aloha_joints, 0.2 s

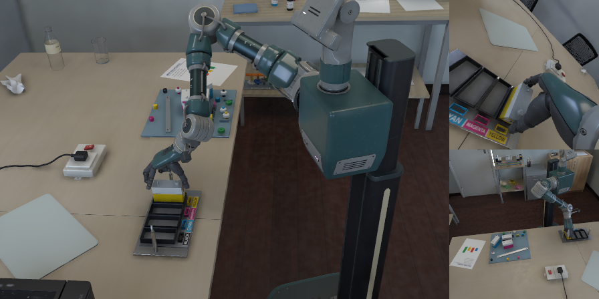R joints -58 138 34 128 47 -62 119, 481 -177 828, 0 -1 -100, 94 -33 0, 96, tips 15 -11 123, 24 104 125, 6 104 125, -10 41 61, -22 40 55. Torso joints 604. Base. Camera 541 1020 1768, -16 -81 -57, -97 23 -5
[-1.008, 2.414, 0.592, 2.234, 0.819, -1.077, 2.071, 1.00, 0.015, -0.011, 0.123, 0.024, 0.104, 0.125, 0.006, 0.104, 0.125, -0.010, 0.041, 0.061, -0.022, 0.040, 0.055, 0.604, 0.000, 0.000, 0.000]

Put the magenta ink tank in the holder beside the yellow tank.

[-1.008, 2.414, 0.592, 2.234, 0.819, -1.077, 2.071, 1.00, 0.015, -0.010, 0.124, 0.024, 0.103, 0.125, 0.006, 0.104, 0.125, -0.010, 0.040, 0.066, -0.022, 0.040, 0.058, 0.604, 0.000, 0.000, 0.000]
